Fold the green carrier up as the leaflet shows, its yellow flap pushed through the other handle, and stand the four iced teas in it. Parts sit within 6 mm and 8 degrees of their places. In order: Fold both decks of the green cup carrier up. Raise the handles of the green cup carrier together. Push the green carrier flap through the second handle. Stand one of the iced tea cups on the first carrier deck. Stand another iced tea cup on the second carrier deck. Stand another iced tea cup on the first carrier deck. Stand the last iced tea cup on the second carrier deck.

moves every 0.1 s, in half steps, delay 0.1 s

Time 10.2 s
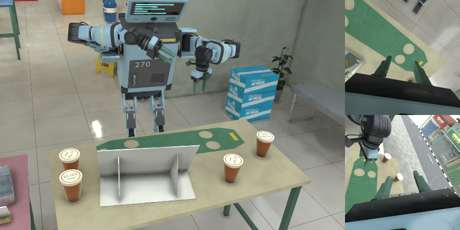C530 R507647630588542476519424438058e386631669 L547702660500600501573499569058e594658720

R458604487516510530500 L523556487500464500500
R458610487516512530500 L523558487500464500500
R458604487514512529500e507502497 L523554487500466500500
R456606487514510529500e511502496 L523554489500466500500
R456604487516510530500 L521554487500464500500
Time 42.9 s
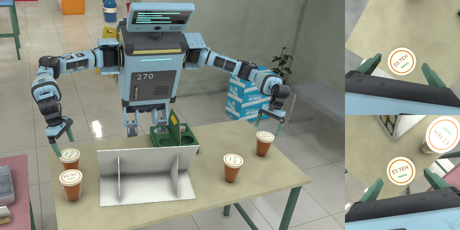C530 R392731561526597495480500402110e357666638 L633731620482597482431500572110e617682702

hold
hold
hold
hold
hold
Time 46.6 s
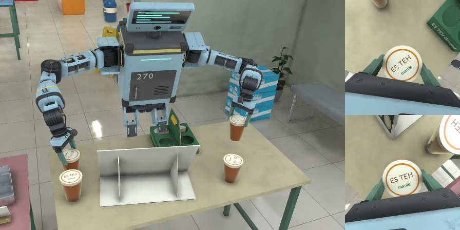C530 R396745562526597495480500402089e359670635 L592727633482597482430500572090e621683717

L397490528e497500488
L400490529e496502480
L397488528e493508471
L398490530e488514459
L397488528e485514452
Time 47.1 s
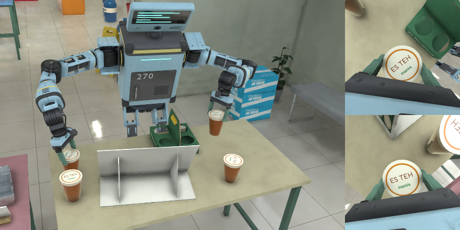C530 R396745562526597495480500402089e359670635 L567726640482597482430500572090e620684713

L398490530e480516444
L397488528e472516434
L403490526e467516429
L409490525e463514429
L423490524e464512437
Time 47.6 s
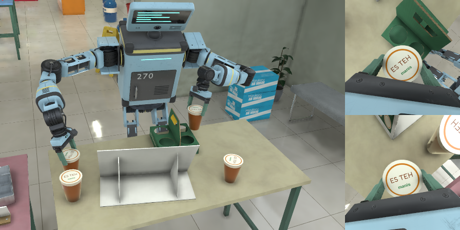C530 R396745562526596495480500402089e359670635 L537723648482597482430501572090e611689692

L438492518e469508448
L458496513
L475496508
L488496503
hold
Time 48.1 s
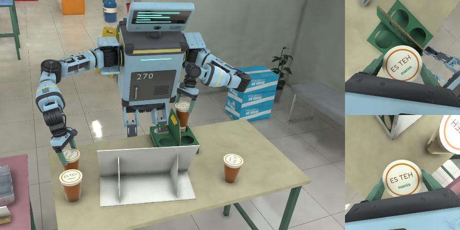C530 R396745562526596495480500402089e359670635 L525722651482597482430500572090e605690683

hold
hold
R500484500 L502506499
R503466501 L502518499
R514438509 L502532499
R529424525 L500542500
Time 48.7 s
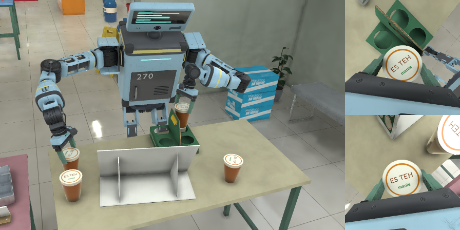C530 R396740562526597495480501402089e358668637 L524725651482597482430500572090e605693685

R554438543 L500548500
R574466557500500500500e484486519 L498548501
R584484566e490488513 L498546501
R587488567500500500500e493490509 L498542501
R586490569e500494500 L498536501
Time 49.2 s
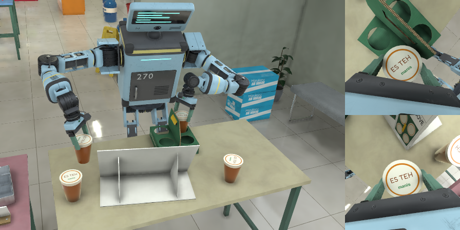C530 R413729575525597494479500402089e355665641 L524738650482597482430500572090e605700688

R585492567e506494493 L498530501
R587490567e512492487 L500518500
R587488567 L500510500500500500510
R586492569 L501506502500500500509
R585490567
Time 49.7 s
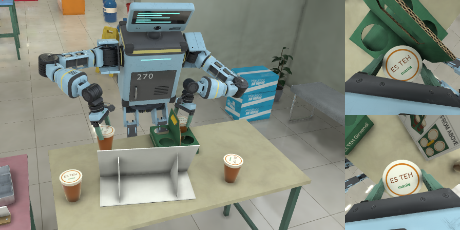C530 R436728594525597494479500402089e358663637 L523744650482597482430500572100e604702689

R587492569
R587490567e548480459 L501498502
R587490567 L500486500501498502500
R587488569 L501470497501496502511
R586492569 L511450489500492500500
